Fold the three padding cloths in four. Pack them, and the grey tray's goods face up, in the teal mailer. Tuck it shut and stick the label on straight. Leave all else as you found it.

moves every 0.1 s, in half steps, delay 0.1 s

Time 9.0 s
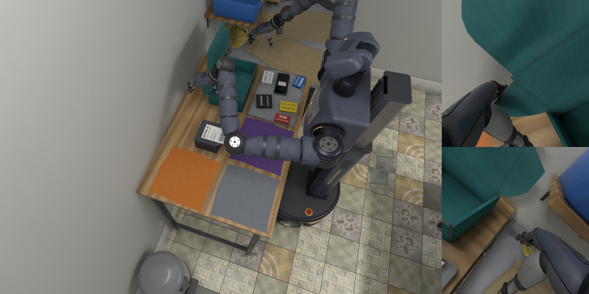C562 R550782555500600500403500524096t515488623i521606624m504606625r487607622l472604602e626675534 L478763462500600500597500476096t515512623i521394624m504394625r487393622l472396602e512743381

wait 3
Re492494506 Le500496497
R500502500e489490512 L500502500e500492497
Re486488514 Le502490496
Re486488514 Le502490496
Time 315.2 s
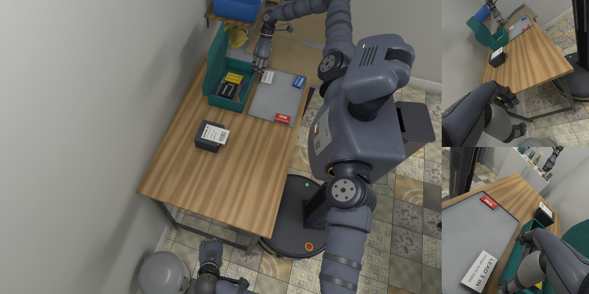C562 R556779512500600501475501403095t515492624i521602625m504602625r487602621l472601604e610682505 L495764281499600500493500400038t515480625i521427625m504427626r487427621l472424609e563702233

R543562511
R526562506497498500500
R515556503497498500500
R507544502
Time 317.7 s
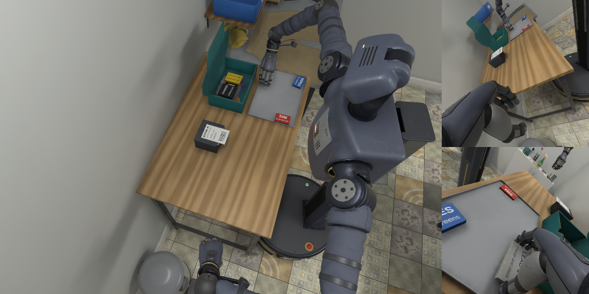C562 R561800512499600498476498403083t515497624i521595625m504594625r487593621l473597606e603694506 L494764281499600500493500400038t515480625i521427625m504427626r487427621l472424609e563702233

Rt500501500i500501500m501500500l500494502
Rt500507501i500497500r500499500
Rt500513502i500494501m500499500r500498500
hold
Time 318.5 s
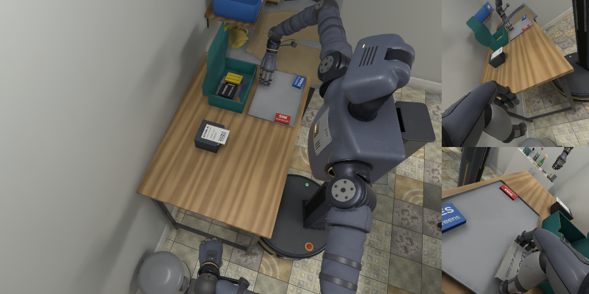C562 R561800512499600498476498403081t516499625i521594626m504594625r487593621l473588610e603694506 L494764281499600500493500400038t515480625i521427625m504427626r487427621l472424609e563702233

hold
hold
R500488500
R500476500
R500460500
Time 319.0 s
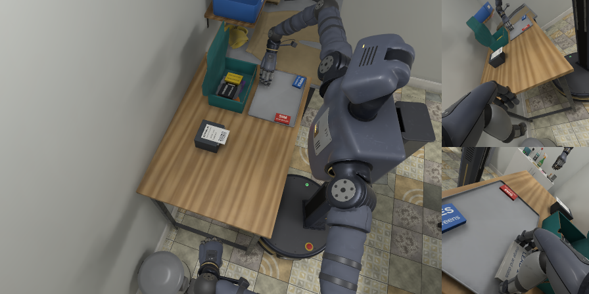C562 R561798512499600498476498403081t516499625i521594625m504594625r487592621l473588610e604693506 L494764281499600500493500400038t515480625i521427625m504427626r487427621l472424609e563701233

R499448496
R492438491
R484434485499500498500
R476440481r500498500
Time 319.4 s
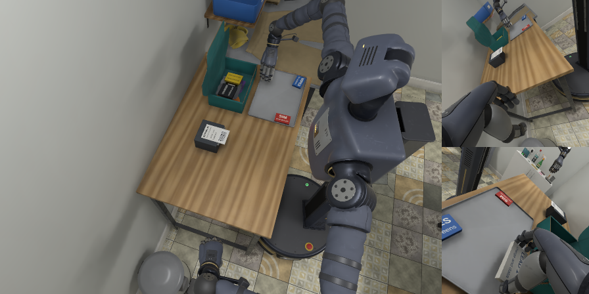C562 R559786511500600498476498403081t515499625i521594625m504594625r487590621l473588609e609684505 L495764281499600500493500400038t515480625i521427625m504427626r487427621l472424609e563702233

R466448479499502498500
R454456474498504501500
R443462470498504501500
R434470469
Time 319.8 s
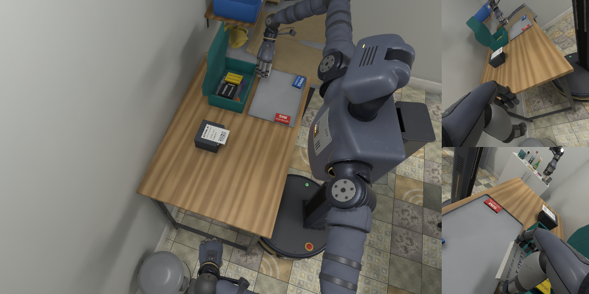C562 R552777506499600498474498403081t515499625i521594625m504594625r487588621l473588609e610682505 L494764281499600500493500400038t515480625i521427625m504427626r487427621l472424609e563702233

R430478467497502500500
R432488466496504501500t501509501r500501500
R432496466
R429500466498502501500
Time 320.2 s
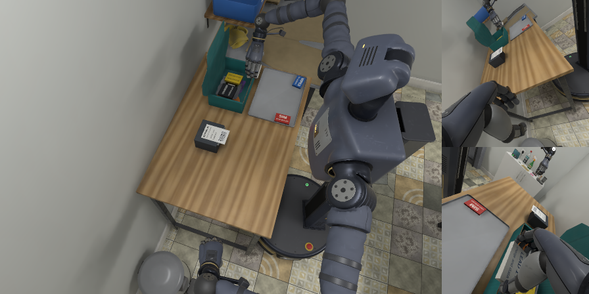C562 R537773499499600496472496404081t515499625i521594625m504594625r487589621l473588609e605689506 L494764281499600500493500400038t515480625i521427625m504427626r487427621l472424609e563702233

R429502466498502501500
R429504466498504501500
R432506469497504503500
R438508474
